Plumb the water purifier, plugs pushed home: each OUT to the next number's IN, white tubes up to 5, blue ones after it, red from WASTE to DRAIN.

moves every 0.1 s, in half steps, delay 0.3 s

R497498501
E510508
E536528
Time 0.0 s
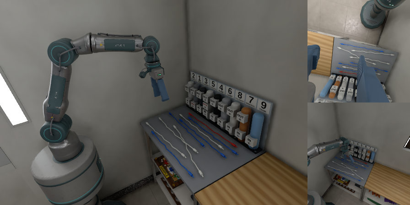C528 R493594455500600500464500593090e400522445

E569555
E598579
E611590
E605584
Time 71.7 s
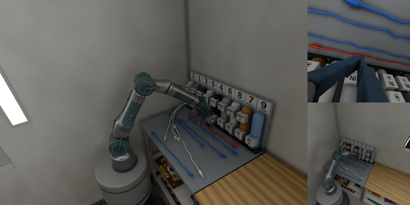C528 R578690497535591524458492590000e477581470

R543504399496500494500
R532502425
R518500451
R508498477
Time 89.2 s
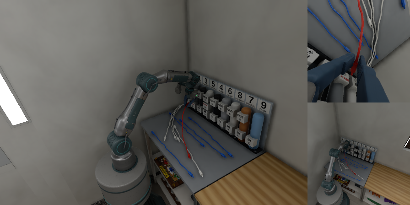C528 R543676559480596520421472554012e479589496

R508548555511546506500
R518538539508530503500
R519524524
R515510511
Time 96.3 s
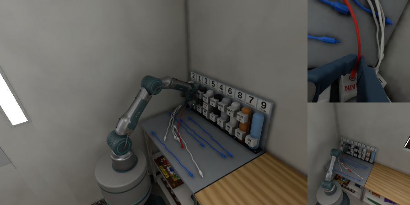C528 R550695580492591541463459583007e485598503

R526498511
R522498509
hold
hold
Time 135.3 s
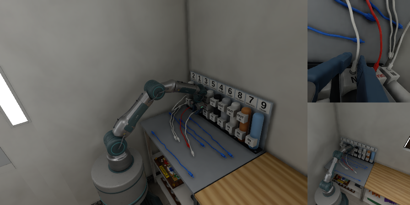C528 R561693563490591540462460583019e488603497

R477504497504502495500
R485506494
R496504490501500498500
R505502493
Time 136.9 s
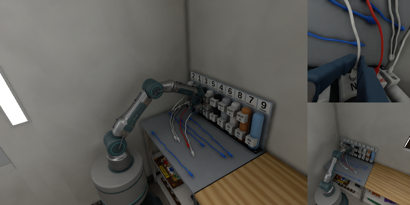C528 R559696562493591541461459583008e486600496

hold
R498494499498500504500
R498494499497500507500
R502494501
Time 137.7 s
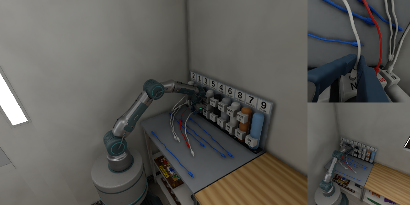C528 R559695562490591540463459583007e487602496

R527498514
R528498512502502496500
R524496510
hold
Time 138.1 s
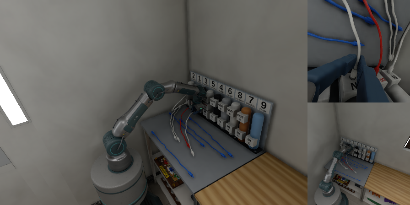C528 R559695562488591539463459584007e488604497

hold
R507496503
R497496497
R495496496
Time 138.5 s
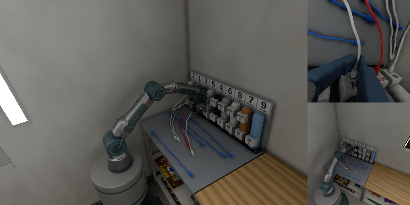C528 R560695562489591539464459584007e489605497

hold
hold
hold
hold
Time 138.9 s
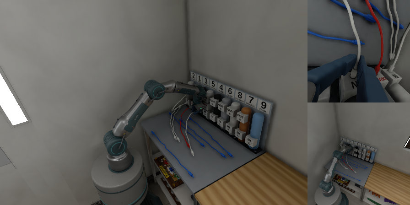C528 R560695562490591540463459584007e488603497

hold
R497496497500500500514
R498496499
hold
R499494497
R495490496
R495482491
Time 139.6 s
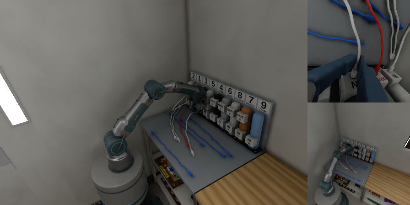C528 R560695562490591540463459584007e488603496

R489472485
R482460475
R470448462500504500500
R465440449498512499500
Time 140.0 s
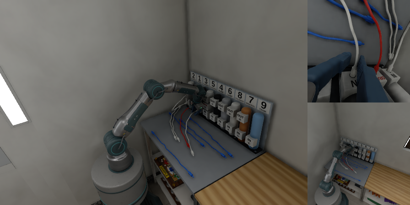C528 R560694562490591540463459584021e487602496

R465436432497526501500
R469434416495540502500
R474442400495554503500
R477450391493562503500
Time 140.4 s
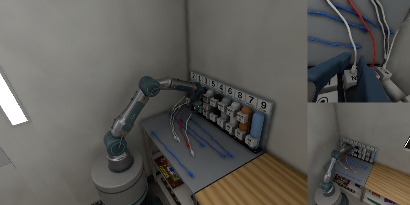C528 R555684554492591540466460585021e479592490

R476458387494566503500
R477458386492568504500
R476460384493568507500
R476460384493568506500
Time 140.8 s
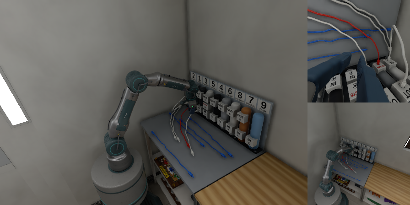C528 R549673534505592538500462592021e463579479

R475460383496566506500
R475458384497564506500
R475460387496552505500
R477462394496538504500
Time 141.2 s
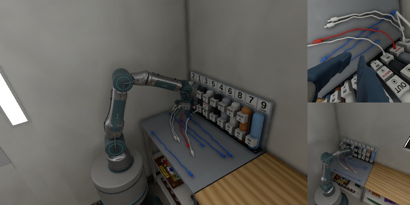C528 R544665510518594529545466582021e447571469

R480470419497522503500
R486480447497510503500
R494492475
R499496492
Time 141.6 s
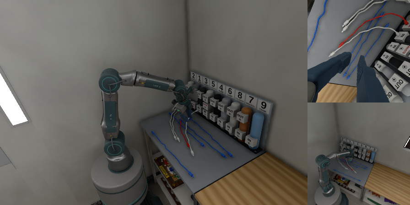C528 R539657487524595520574468560021e434567463

hold
hold
hold
hold
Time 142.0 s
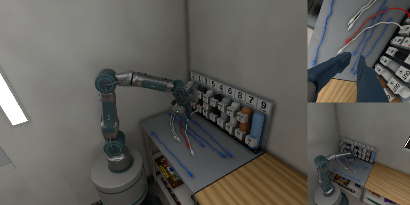C528 R537654480524595518577470556021e431567462

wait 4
R497498500
hold
hold
R496512495501508498500
R494530488500518500500
R490556476500530500500
R487580465500540500500
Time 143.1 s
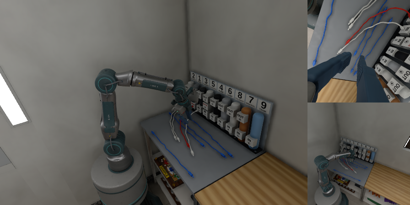C528 R537655480524595518577470556021e431567462

R485598457498550499500
R484602455498552499500
R484600456498546499500
R486590459498538500500
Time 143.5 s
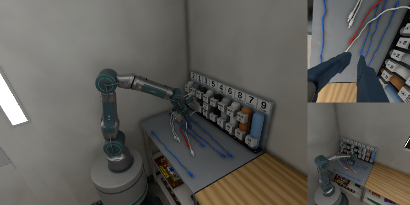C528 R535669474527595512588470536021e432567462

R489566470500524500500
R490542481500512500500
R495518492
R496504498498502500500
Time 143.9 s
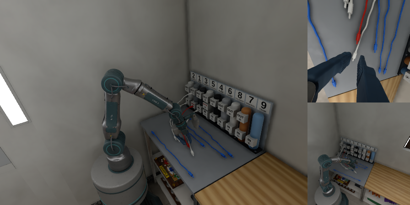C528 R533689466530595502595470507021e439568462

hold
hold
hold
hold
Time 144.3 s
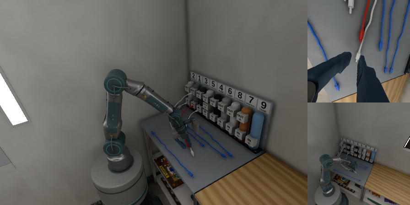C528 R532693464530595501595470503021e443569462

hold
R508510500
R518524501500498498500
R528538501500496498500
R530544501500496500500
R522544501
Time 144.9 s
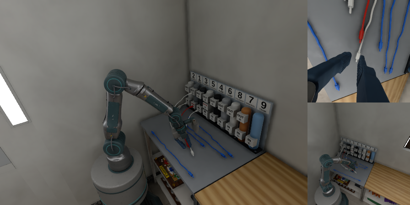C528 R533694464530595501595470504021e444569462

R512538501500498498500
R502528502
R498520502
hold
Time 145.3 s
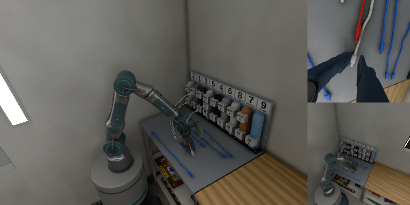C528 R539703464530596502595470506021e455573462

hold
R500502500500500500495
hold
hold
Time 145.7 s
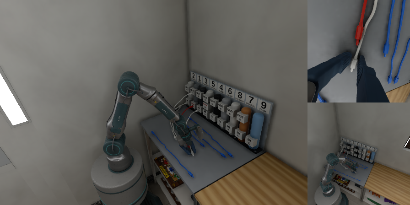C528 R539707464531595502595469506021e458574462

hold
hold
R498500500
R498504500500500500494
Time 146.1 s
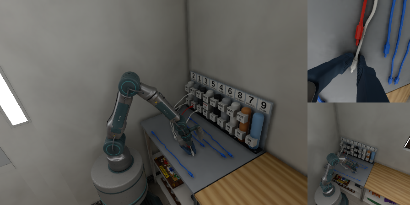C528 R540708464530595502595470506016e459575462

hold
R498504500500500500494
hold
hold
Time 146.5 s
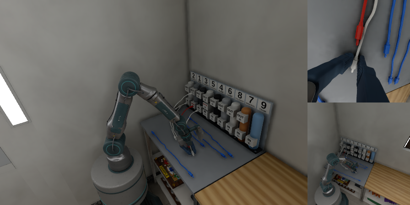C528 R540708464530595502595470506016e459575462

hold
hold
hold
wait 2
R498496500
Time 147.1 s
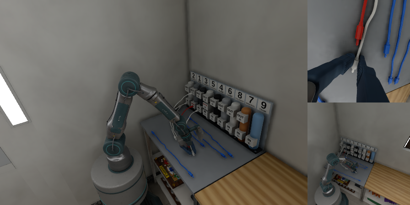C528 R540708464530595502595469506012e459575462

R498486502
R497466508500496498500
R497446520500490498500
R498436546500478498500
R499432570500468496500
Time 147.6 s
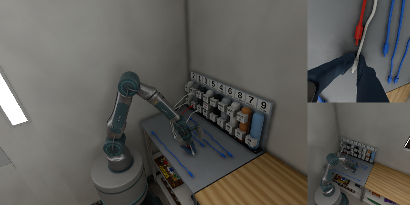C528 R540707464530595502595470507012e458575462

R498432591503458494500
R496430600504452493500
R497430604504450493500
R496430604504450495500
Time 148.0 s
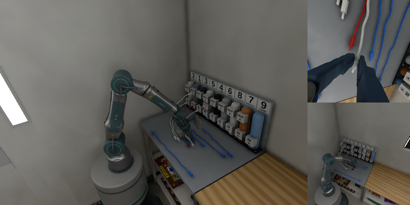C528 R539694475532595508592467523012e449571463

R497432606505450496500
R496434607506448494500
R496442610509446495500
R495450613510444495500
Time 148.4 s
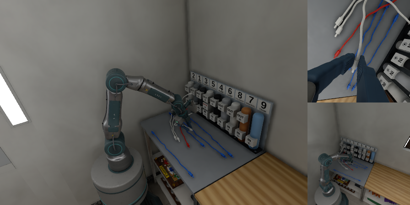C528 R539680497531593520576463553012e442569466

R494458617509442498500
R494460619509442496500
R493462619510442497500
R493462619510442498500
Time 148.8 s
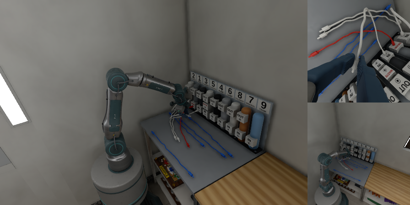C528 R538668520523591535549458576012e442569469

R493464618511442501500
R491464618511442502500
R491466617510442501500
R491468618512444500500
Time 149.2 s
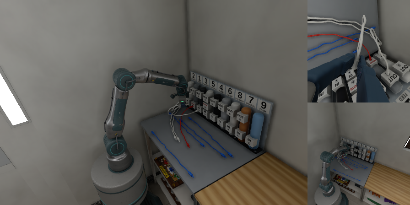C528 R537660545508589546513454588012e450572476

R492478616510452501500
R493490613507462504500
R495508610505474504500
R500524601506484502500
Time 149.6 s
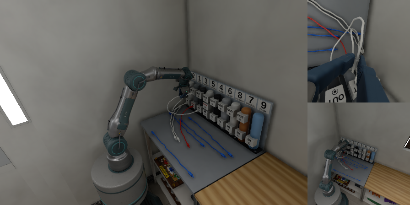C528 R536654569487586550478448583012e463580487

R510532578
R520530553
R523518526
R517508510
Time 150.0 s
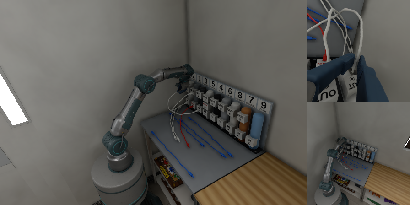C528 R536656592477584549465446576012e474594502

R508502502
hold
R499498497
hold
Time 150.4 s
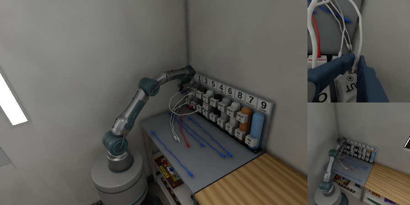C528 R540660597477584549465445576012e479602508

hold
hold
R500498496
hold
R500496496
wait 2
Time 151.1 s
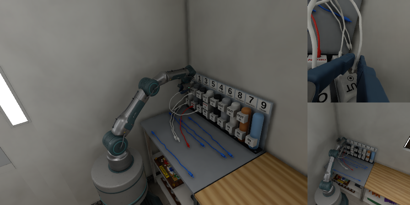C528 R540660597477584550465445576012e479602508

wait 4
R508496502
R517496506499500502500
R517498506
R512498503500500500500
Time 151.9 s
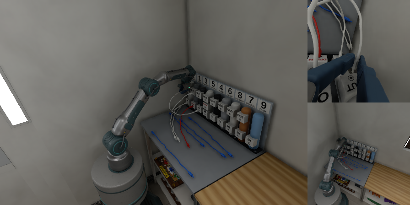C528 R540660597477584550465445576012e480602508

R508494502
R510496502
R512498503
R512496503
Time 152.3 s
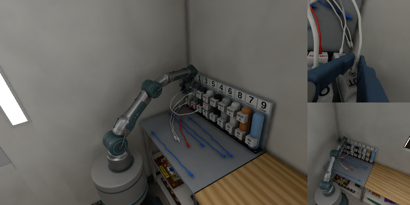C528 R544660599477584549465446576012e483607510

hold
hold
hold
hold
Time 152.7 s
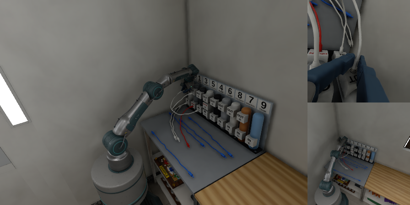C528 R546660600476584549465446576012e485611512

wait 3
R503498499501500498494
R503498499501500498494
R503496499500502500494
R501496498
R504496500
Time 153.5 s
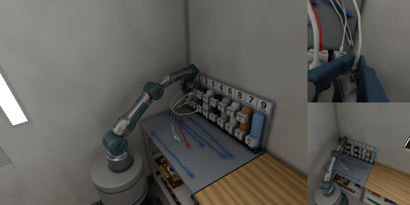C528 R546660600476584549465446576012e486611512

R510496502
R515496505
R519496507
R519498507
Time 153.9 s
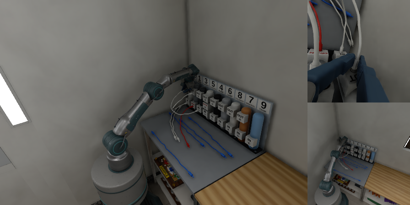C528 R546660600476584549466446577012e486612512

R519498507
hold
hold
hold
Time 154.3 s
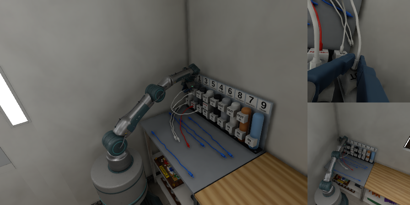C528 R547660600475584548466446577012e489617514

R502498501
R495498497
R494496495
hold
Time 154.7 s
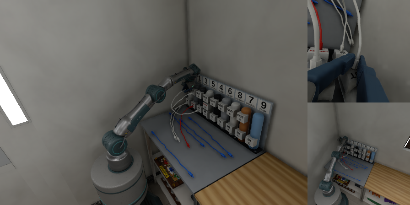C528 R548660601475584548466446577011e489618514

R495496496
hold
hold
hold
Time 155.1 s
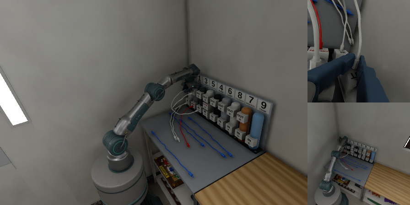C528 R548660601477584549466446577011e487614513

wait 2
R495496496499500502510
R497496497499500502507
hold
R496498498501502498500
R486500496503504495500
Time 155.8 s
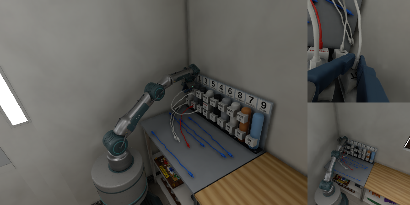C528 R548660601477584549466446577011e487614513

R473502492505504489500
R464502488507506485500
R466504487506506485500
R481506488504504491500
